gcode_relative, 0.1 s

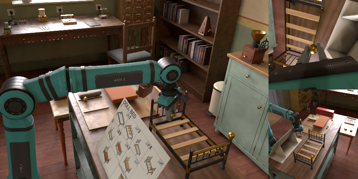R 659 -209 251, 16 -4 -99, -94 -30 -14, 26. Base. Camera 13 -867 889, 49 72 -49, 83 -55 3

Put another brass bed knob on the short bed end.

G91 G1 X-1.7 Y-22.9 Z-1.6 A-0.1 B1.8 C2.5 S0.8
